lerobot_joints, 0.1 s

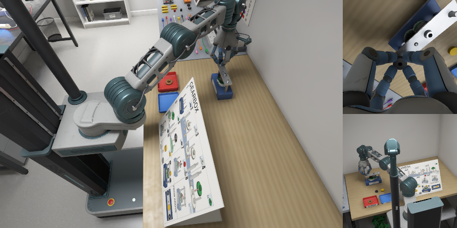R joints 8 -41 56 34 -12 91 -136, 658 265 986, 0 0 -100, -100 -1 0, 23, tips 0 -20 157, 21 0 157, 0 22 157, -21 0 157. Torso joints 581. Base. Camera 372 -467 1553, 1 61 -80, 99 -9 -5
{"j1.pos": 8.4, "j2.pos": -40.6, "j3.pos": 55.8, "j4.pos": 33.8, "j5.pos": -11.7, "j6.pos": 90.5, "j7.pos": -136.4, "grip.pos": 14, "thumb_x.pos": 0.0, "thumb_y.pos": -20.5, "thumb_z.pos": 156.8, "index_x.pos": 21.2, "index_y.pos": 0.0, "index_z.pos": 157.5, "middle_x.pos": 0.0, "middle_y.pos": 21.7, "middle_z.pos": 156.6, "ring_x.pos": -21.4, "ring_y.pos": 0.0, "ring_z.pos": 157.0, "t1.pos": 580.9, "forward.pos": 0.0, "left.pos": 0.0, "turn_left.pos": 0.0}

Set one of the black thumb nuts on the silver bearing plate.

{"j1.pos": 8.2, "j2.pos": -40.1, "j3.pos": 55.2, "j4.pos": 35.1, "j5.pos": -11.8, "j6.pos": 89.8, "j7.pos": -136.6, "grip.pos": 5, "thumb_x.pos": 0.0, "thumb_y.pos": -8.7, "thumb_z.pos": 151.1, "index_x.pos": 2.6, "index_y.pos": 0.0, "index_z.pos": 147.6, "middle_x.pos": 0.0, "middle_y.pos": 4.9, "middle_z.pos": 147.7, "ring_x.pos": -3.5, "ring_y.pos": 0.0, "ring_z.pos": 147.8, "t1.pos": 580.9, "forward.pos": 0.1, "left.pos": 0.0, "turn_left.pos": 0.0}
